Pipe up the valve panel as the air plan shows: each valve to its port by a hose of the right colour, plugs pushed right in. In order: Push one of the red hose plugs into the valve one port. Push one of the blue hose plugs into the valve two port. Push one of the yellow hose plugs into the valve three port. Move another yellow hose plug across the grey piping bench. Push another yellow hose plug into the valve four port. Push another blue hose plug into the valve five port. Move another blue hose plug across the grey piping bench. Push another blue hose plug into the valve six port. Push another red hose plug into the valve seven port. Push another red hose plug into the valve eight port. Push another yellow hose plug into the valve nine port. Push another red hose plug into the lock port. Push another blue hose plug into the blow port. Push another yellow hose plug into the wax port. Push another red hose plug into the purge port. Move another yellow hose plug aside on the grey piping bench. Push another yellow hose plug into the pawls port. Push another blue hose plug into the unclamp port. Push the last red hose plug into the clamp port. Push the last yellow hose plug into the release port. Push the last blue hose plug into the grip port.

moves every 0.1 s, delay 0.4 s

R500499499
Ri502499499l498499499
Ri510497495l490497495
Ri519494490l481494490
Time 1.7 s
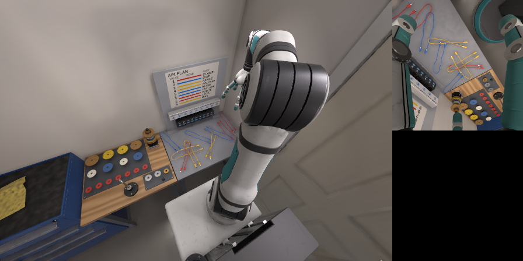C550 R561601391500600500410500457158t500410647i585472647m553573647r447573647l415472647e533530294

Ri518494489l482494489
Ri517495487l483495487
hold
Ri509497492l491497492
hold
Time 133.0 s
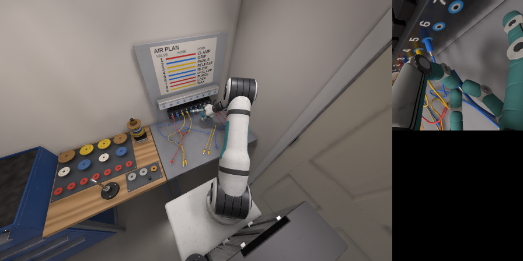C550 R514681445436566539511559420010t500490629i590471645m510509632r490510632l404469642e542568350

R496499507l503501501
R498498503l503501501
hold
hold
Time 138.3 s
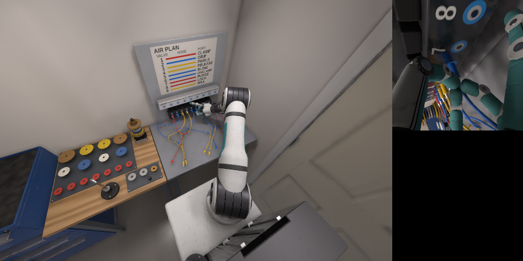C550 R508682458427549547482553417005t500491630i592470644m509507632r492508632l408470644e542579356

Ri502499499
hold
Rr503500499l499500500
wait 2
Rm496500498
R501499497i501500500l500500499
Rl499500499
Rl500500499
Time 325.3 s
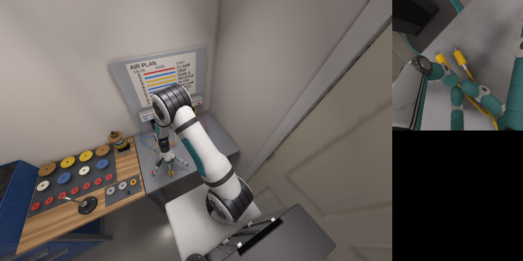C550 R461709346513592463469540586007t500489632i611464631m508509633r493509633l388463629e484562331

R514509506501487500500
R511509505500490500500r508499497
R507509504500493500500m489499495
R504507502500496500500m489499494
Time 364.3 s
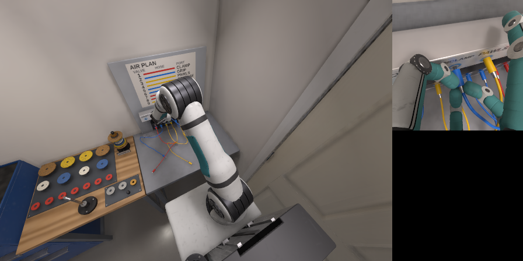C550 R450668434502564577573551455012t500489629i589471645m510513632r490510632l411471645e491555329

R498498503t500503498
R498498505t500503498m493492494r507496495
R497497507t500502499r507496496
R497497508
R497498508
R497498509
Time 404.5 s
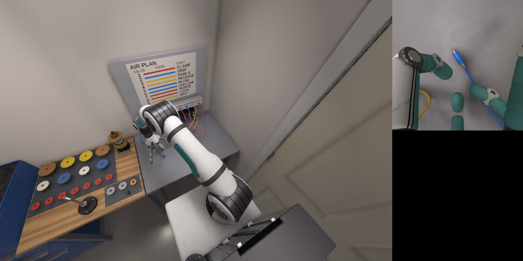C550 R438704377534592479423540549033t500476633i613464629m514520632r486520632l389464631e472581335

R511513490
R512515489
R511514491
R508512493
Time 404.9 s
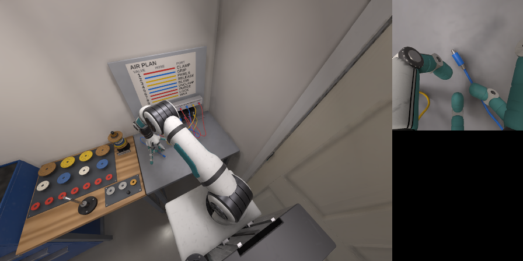C550 R439706376534592478423540549033t500476633i613464629m514520632r486520632l389464631e472581335

R505510496
R502509498
R501506500
R501503500
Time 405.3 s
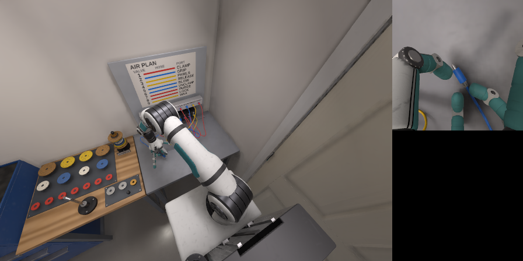C550 R443713372534592478423540549033t500476633i613464629m514520632r486520632l389464631e472582336

hold
R502501499
R502501499500500500500r500501501
hold
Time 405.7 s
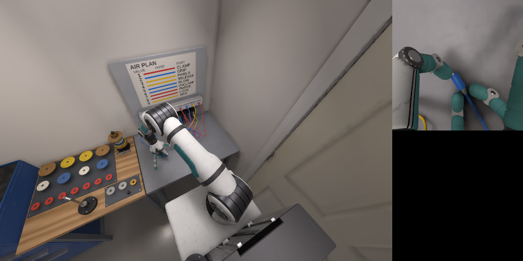C550 R443716372534592478423540549032t500476633i613464629m515519632r486519632l389464631e471584336

Rt500502500m499500501r501500501
Rt500505500m497497501r503497501
Rt500508500m495494501r505494501
Rt500510500m493492500r506492500
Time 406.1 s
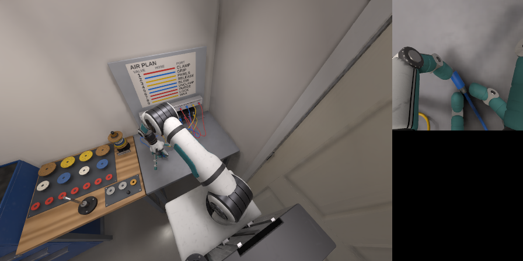C550 R443716372533592478422540549032t500476633i613464629m515519632r486519632l389464631e471583336

R502500499t500501499m499499499r501499499
Rt500502498i498500502m498498498r502498498l501500500
Rt500502498i494502505l504501503
Ri493502506l505502505
Ri494502505m497498498l504501503
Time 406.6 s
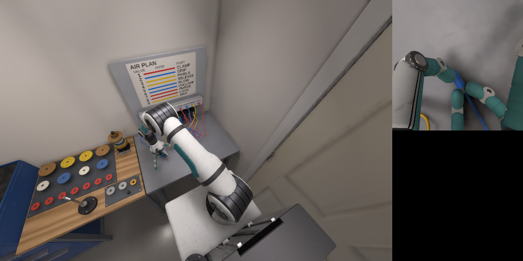C550 R444716372533592478422540549016t500485633i613464629m510513633r490512633l389464631e471584336

Ri494502505r502499499
R501500500i494502505l502501502
Ri494502504l504502503
Ri498501501m498499499
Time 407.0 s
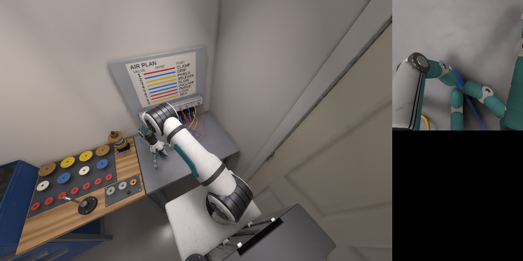C550 R444716372534592478423540549014t500487631i607465634m510512632r490512632l395466636e471584336

hold
Ri497501502l502500501
R502497499i495501503l502500501
R502493499
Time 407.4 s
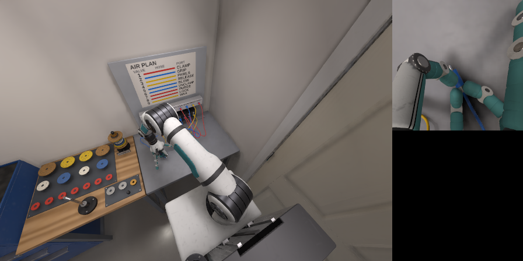C550 R443717372534592478423540549013t500487630i600468640m510512632r490511632l399467639e471584336

R501490500l502501501
R501487500i498501501l502501501
R501484499i498501501l502501501
R501482499i498501501l502501501
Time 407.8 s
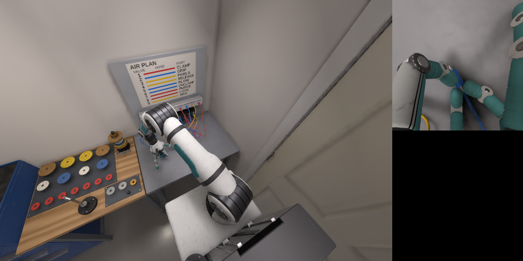C550 R444716372534592478423540549013t500487630i598468641m510511632r490511632l401468640e471584336

R501481500l503501501
R502483500
R501489500
hold
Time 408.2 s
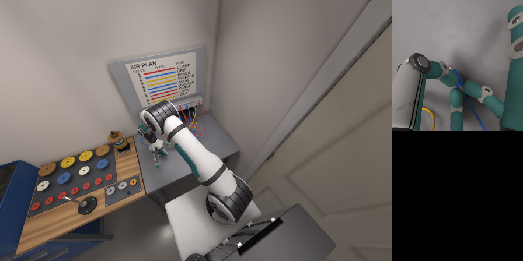C550 R444710372533592478423540549013t500487630i594469643m510511632r490511632l404469642e473579334

hold
hold
R501492499501496500500m497499498r503499498
R501485498501491501500t500502499i498501501m497498498r503498498l501500501
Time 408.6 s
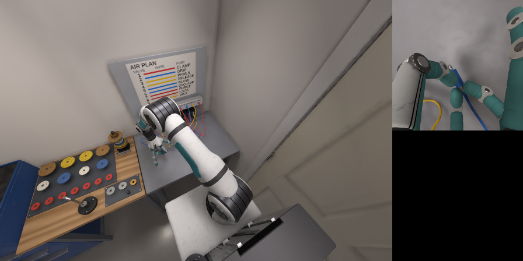C550 R444705372534592478423540549013t500487630i594470643m510511632r490511632l407470643e474576334

R500477497501483500500i497501501l502501502
R499472497501475499500t500502499i497501502m496497498r504497498l503501502
R499470498501469498500i497501501
R499471499501466497500t500502500
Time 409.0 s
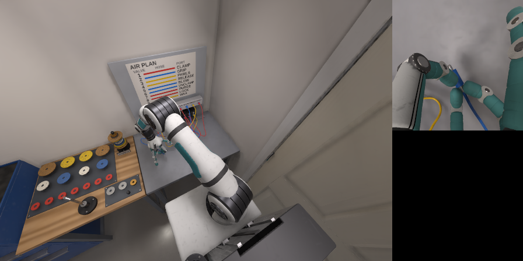C550 R443702372534592481419539544013t500487630i593470643m510511632r490511632l407470643e475573332

R498473499500464495500l501500500
R498474500499464493500m496497497r505498497l501500500
R498476500499465492500t500501500m495497497
R497477501499465491500
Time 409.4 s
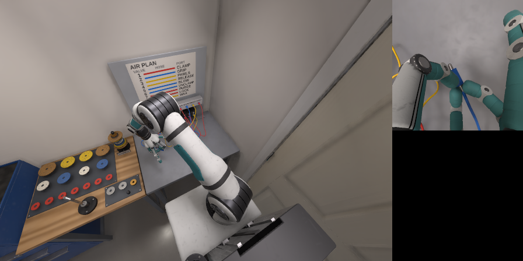C550 R443691372540591497409541511010t500489629i590471645m510510632r490510632l410471645e475566325

R496478503499465489500t500501500r505497497
R496479504499465488500
R495481506499466487500m495497497
R494482508500467486500t500501500
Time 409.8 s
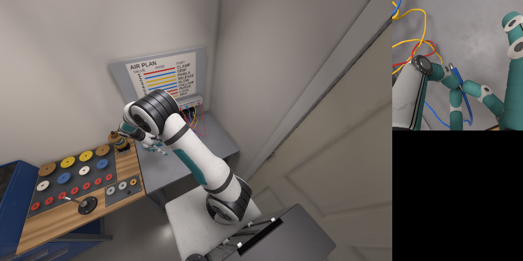C550 R441678373545586523426551456009t500491629i589471645m510510632r490509632l411471645e476557315

R492485511500468484500
R491489514500468482500
R489493516499469481500
R489495518499471480500
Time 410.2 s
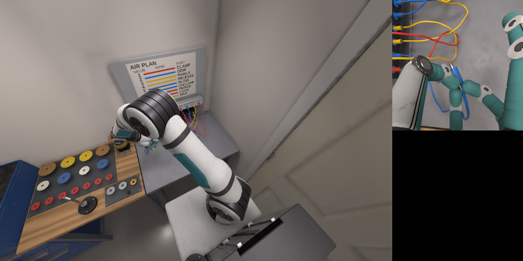C550 R438670377544578545470560426008t500491629i589471645m510510633r490509632l411471645e476553309

R489498520500472479500
R488502520500472478500
R487504522501474477500
R487505525501476477500
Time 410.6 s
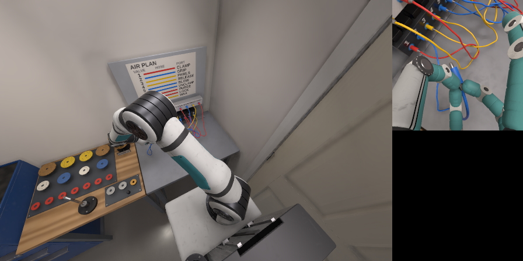C550 R434666383540568561518560422008t500492629i589471645m510510633r490509632l411471645e475554308

R487504527501479479500
R486503529502483482500
R488502527502489489500
R490500523502495495500
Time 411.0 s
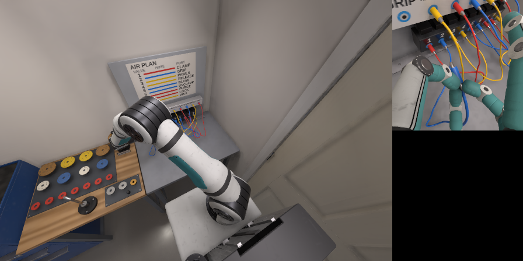C550 R427668396532554577571540442007t500492629i589471645m510510633r490508632l411471645e469561312

R494498516501498499500
R497499510
hold
R501499501
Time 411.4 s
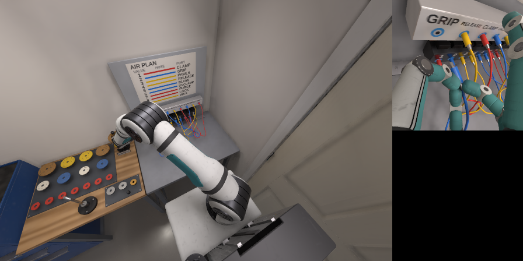C550 R421669408528547584586525457007t500492629i589471645m510509633r490508632l411471645e466568316

hold
hold
hold
R498499502501501498500
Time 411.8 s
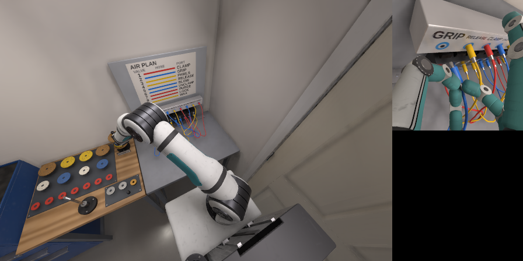C550 R420669411527547584587526457007t500492629i589471645m510509632r490508632l411471645e466570318

R494499505501502496500
R493499506501503496500
R495499506501503496500
R497498506
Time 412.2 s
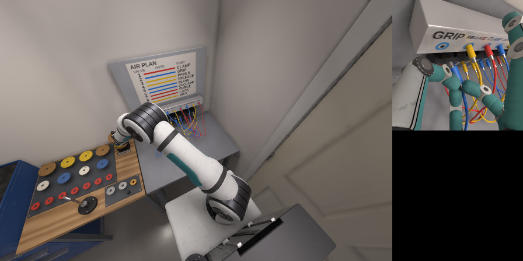C550 R419669411528547584587526457007t500492629i589471645m510509632r490508632l411471645e466570318

R498498506
R498498506
R499499505
R499499504
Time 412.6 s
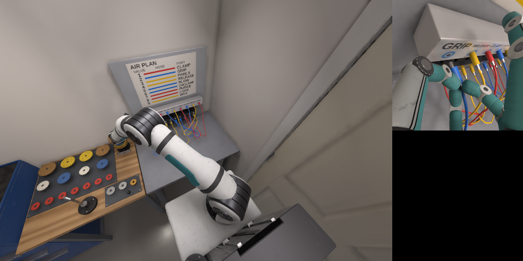C550 R416669414534544583586520454007t500492629i589471645m510509632r490508632l411471645e463577320

R499499502
R499498502t500500501m495496497
R499498503
R499498503
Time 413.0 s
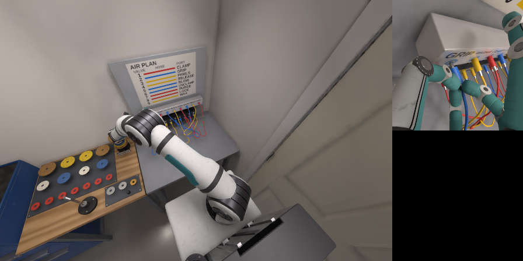C550 R415669416534544583586520454007t500492628i589471645m509509632r490508632l411471645e462578321

Rr506497497
hold
hold
R502498498t500501500
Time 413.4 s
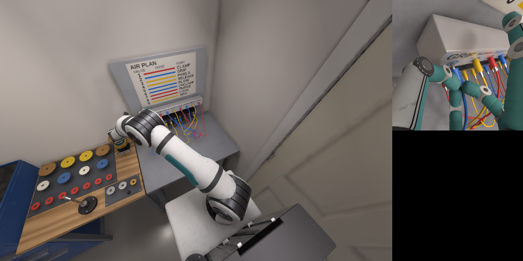C550 R415669417534544583586520454008t500492629i589471645m509511633r489509632l411471645e462579321

R504498495
R506499493m495495495
R507500492r506497496
R505500495
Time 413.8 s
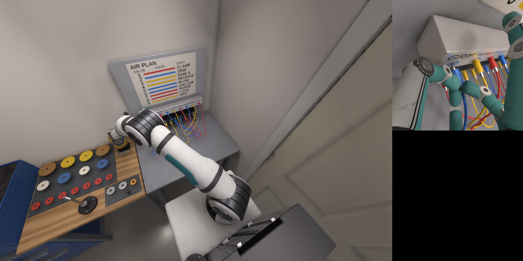C550 R415669417534544583586520454007t500492629i589471645m509511634r490508633l411471645e462579321

R503500498
hold
hold
Rm494495496
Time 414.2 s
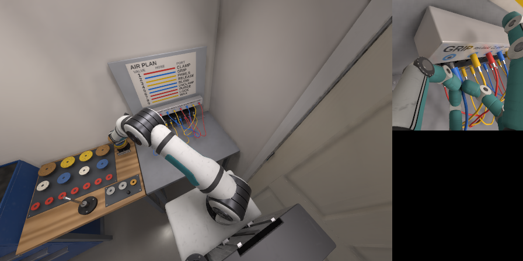C550 R417669414534544583586521454006t500493629i589471645m509510633r490508633l411471645e462577320

hold
hold
Rr507497496
hold
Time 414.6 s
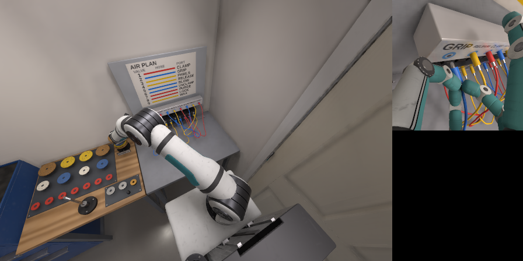C550 R417669414534544583586521454006t500493629i589471645m509510633r490507633l411471645e463577320

hold
Rt500501500
R503499500499500500500
R502499502
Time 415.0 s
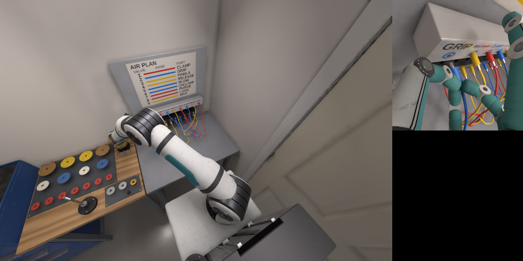C550 R417669414534544583586521454006t500493629i589471645m509509634r490507633l411471645e462577320

R500499505m494495495
R499499506
R499499506
R498498504
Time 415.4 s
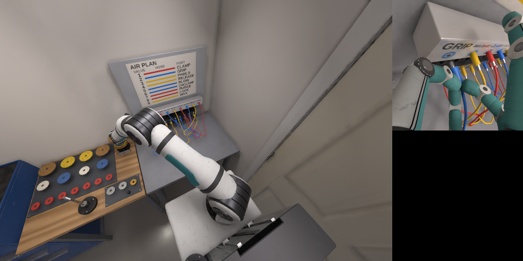C550 R417669414534545583586520454005t500494628i589471645m509509634r490507633l411471645e463576320

R498496502
R498495501
R497495501
Rt500500501
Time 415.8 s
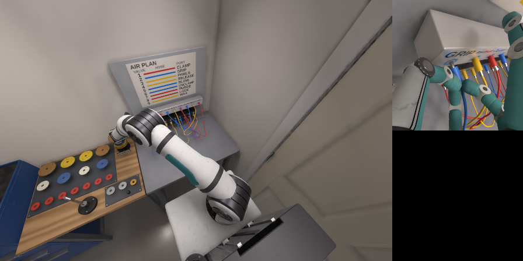C550 R416669417534545583586520454005t500494628i589471645m509509634r490507633l411471645e462578321

hold
hold
Rt500500501
hold
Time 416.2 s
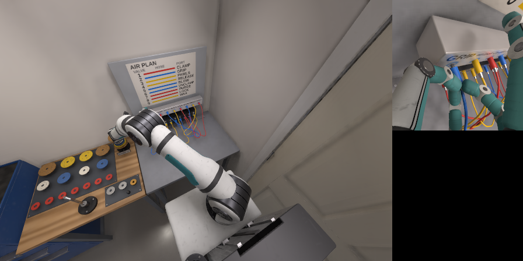C550 R415668417534545583586520453005t500494628i589471645m509509634r490507634l411471645e462579321

Rt500501500m493494494r508496494
Rt500503499m492492493r509494493
R499498502
R498498504t500502499m492492493r510494493
R498498506t500502499
R498499507
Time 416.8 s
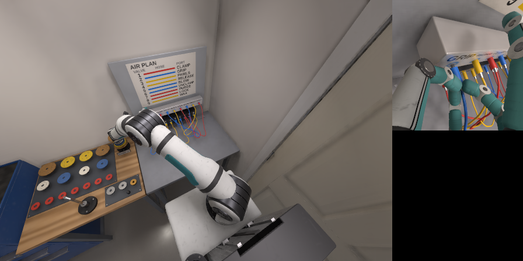C550 R415668417534545583586520453004t500495628i589471645m509509634r490507634l411471645e462579321

R497499508
R497498507
R497498508
R497499508
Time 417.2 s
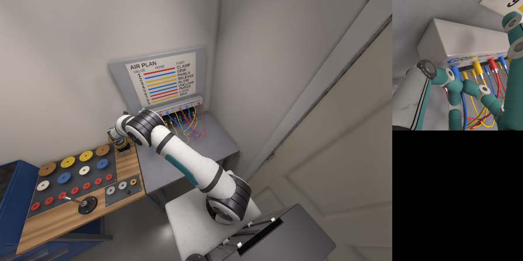C550 R414668418534545583586520453003t500497628i589471645m509509634r489507634l411471645e461580322

R497499508
Rm492490492
hold
R498499507m492491493r510493493
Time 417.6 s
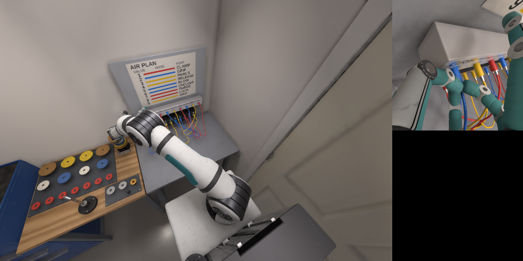C550 R413668419535545582586519453003t500498628i589471645m508510634r489508634l411471645e461581323

R500499503t500499501m493492494r509494494
R501499499t500498501m494493495r509495495
R502498497t500498501r508496495
R503498496t500498502m494495496r507497496
R504498494
R505498492i502499500r507498496l499500499
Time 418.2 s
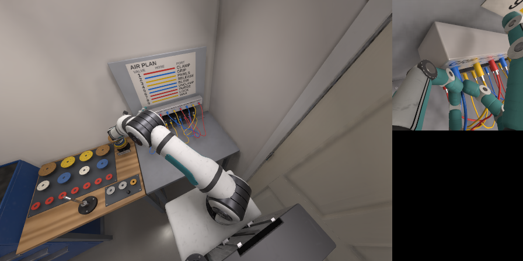C550 R414668418534545583586520453003t500497628i589471645m509509634r490507634l411471645e462580322

R504498492i503499499l497499499
R503498494i503499498l496499498
Ri503499498r506499497l496499498
R502499497i503499498m496498497
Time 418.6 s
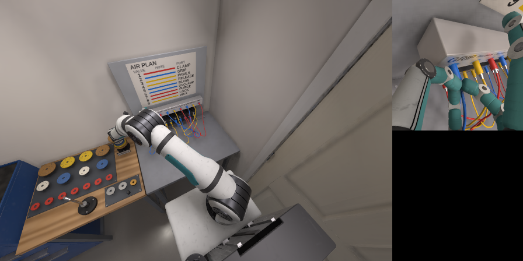C550 R415668416534545583586520454002t500495630i590471645m508507634r490505634l411471645e462578320

Ri503499499l497499499
Ri503499499l498499499
Rl498499499
hold
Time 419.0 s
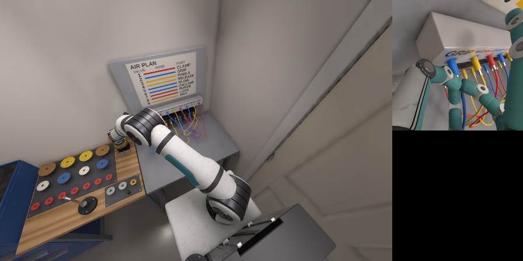C550 R415668415534545583586520454000t500494630i594470642m507506633r492505633l406470643e463577320

Rt500500501i501500499m497499498r504500498
R503498496t500492505i505498497m502506502r499507502l495498497
R504498494t500478510i512496491m511518508r490519508l488496491
R506497491t500470510i513495490m516525509r485526509l488496491
R508497487t500476506i511496491m514521507r485525508l488496491
R510495482r488520504l493498494
R513494476
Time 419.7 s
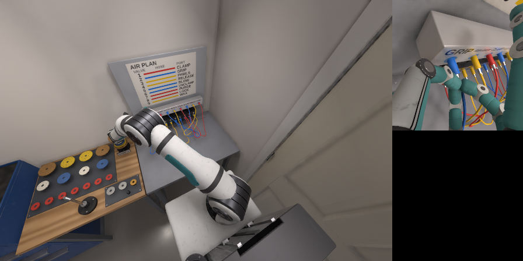C550 R416668414534545583586520454007t500490634i600468640m508509634r491508634l401468640e463576319

R517491467499501499500t500498500r498503500
R521487460t500498500r502497499
R523483456500501500500t500498501
R523481455501502501500r502497500
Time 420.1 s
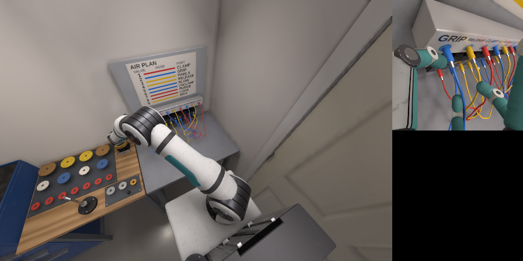C550 R419667407534544583587520454064t500462642i612463630m523532643r475535643l388464630e464570315

R520483460
R516487468
R512491479500500500500
R508494488
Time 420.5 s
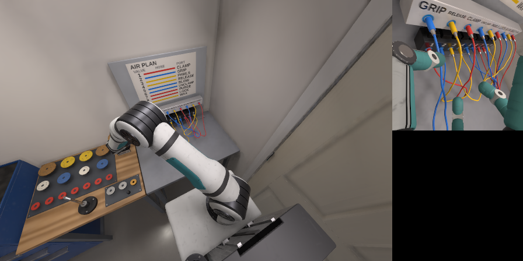C550 R427661389534544583586520454066t500460643i612463629m524533643r475534643l387463629e470557306

R504497494499500499500
hold
R501499499500500500500
hold
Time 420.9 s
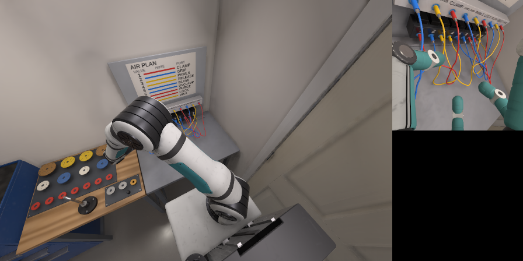C550 R433656377534544583586521454066t500459643i612463629m524533643r476534643l387463629e474551300

R502498500
hold
hold
hold
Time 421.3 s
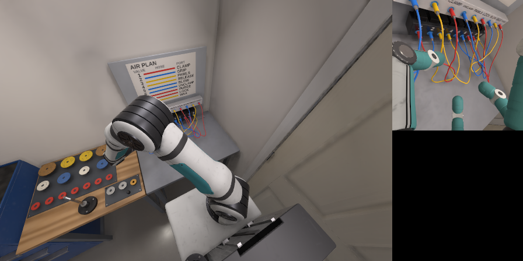C550 R433656376534545583586520453066t500459643i612463629m524533643r476533643l387463629e474551300

hold
hold
hold
hold
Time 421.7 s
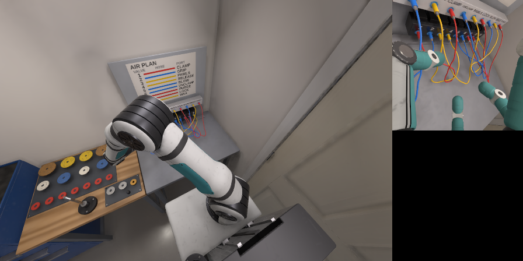C550 R433656376534544583586520454066t500459643i612463629m524533643r476533643l387463629e474551300

hold
hold
hold
hold
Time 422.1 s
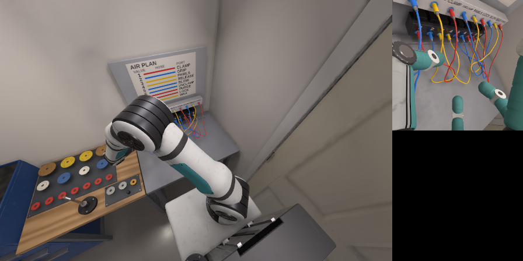C550 R433656376534544583586520454066t500459643i612463629m524533643r476533643l387463629e474551300

hold
hold
hold
hold
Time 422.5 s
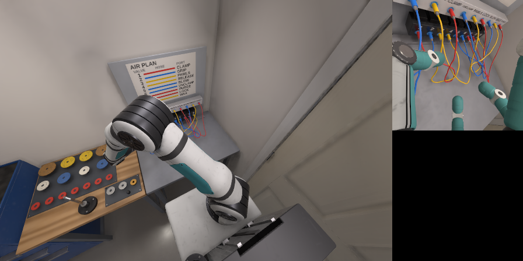C550 R433656376534544583586520454066t500459643i612463629m524533643r476533643l387463629e474551300

hold
hold
hold
hold
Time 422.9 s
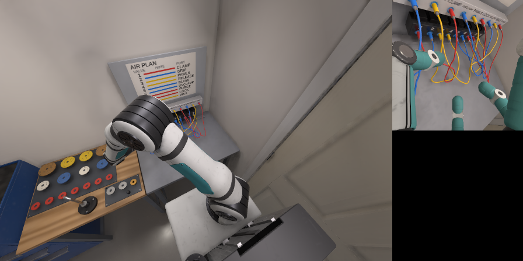C550 R433656376534544583586520454066t500459643i612463629m524533643r476533643l387463629e474551300

hold
hold
hold
hold
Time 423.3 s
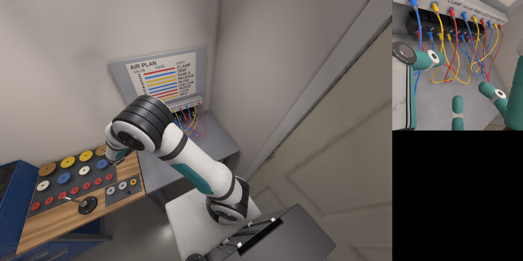C550 R433656376534544583586520454066t500459643i612463629m524533643r476533643l387463629e474551300

done
